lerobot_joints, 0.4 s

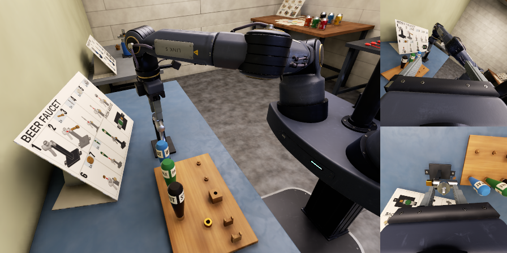R joints -35 84 -105 75 -107 -93 128, 562 -250 974, -1 0 -100, -14 99 0, 45. L joints -31 -9 -69 119 54 91 81, 321 233 1191, 32 -95 -7, -84 -31 44, 110. Torso joints 531. Base. Camera 610 324 1320, -21 -78 -59, -95 31 -7
{"right_j1.pos": -34.7, "right_j2.pos": 83.6, "right_j3.pos": -105.3, "right_j4.pos": 74.9, "right_j5.pos": -107.5, "right_j6.pos": -92.8, "right_j7.pos": 128.1, "right_grip.pos": 41, "left_j1.pos": -31.0, "left_j2.pos": -9.4, "left_j3.pos": -68.8, "left_j4.pos": 118.9, "left_j5.pos": 54.0, "left_j6.pos": 91.5, "left_j7.pos": 80.9, "left_grip.pos": 100, "t1.pos": 531.2, "forward.pos": 0.0, "left.pos": 0.0, "turn_left.pos": 0.0}

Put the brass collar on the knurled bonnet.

{"right_j1.pos": -37.5, "right_j2.pos": 76.7, "right_j3.pos": -106.9, "right_j4.pos": 75.2, "right_j5.pos": -107.4, "right_j6.pos": -96.2, "right_j7.pos": 130.4, "right_grip.pos": 31, "left_j1.pos": -30.9, "left_j2.pos": -9.5, "left_j3.pos": -68.7, "left_j4.pos": 118.9, "left_j5.pos": 54.0, "left_j6.pos": 91.5, "left_j7.pos": 81.0, "left_grip.pos": 100, "t1.pos": 531.2, "forward.pos": 0.1, "left.pos": 0.1, "turn_left.pos": 0.0}
